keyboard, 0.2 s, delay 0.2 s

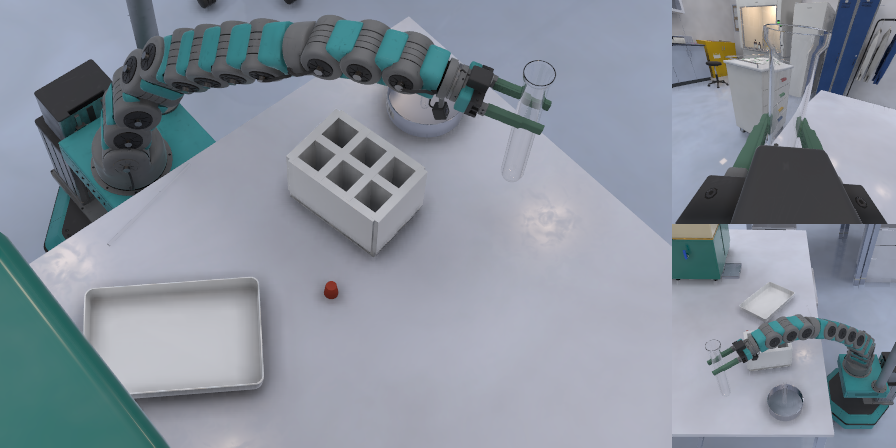R 347 1383 1022, 93 18 -33, -33 0 -94, 41. Camera 2391, 1 86 51, 100 -1 0

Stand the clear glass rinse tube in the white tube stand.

> x8
